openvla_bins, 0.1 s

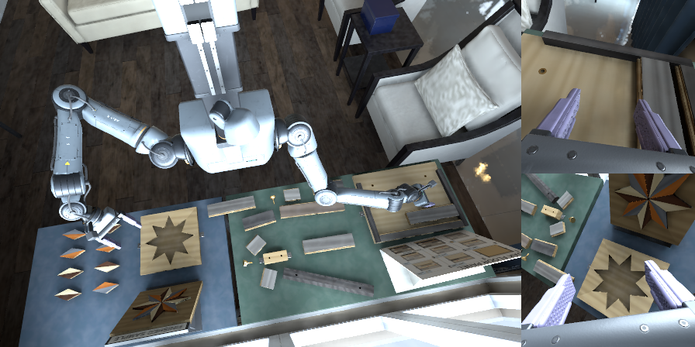R -489 225 1003, 54 57 62, -69 72 -7, 94. L 804 111 1314, 80 12 59, 17 90 -41, 73. Base. Camera 1331, -4 -41 -91

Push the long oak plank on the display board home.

128 128 128 128 128 128 255 129 130 131 128 128 128 197 128 128 128
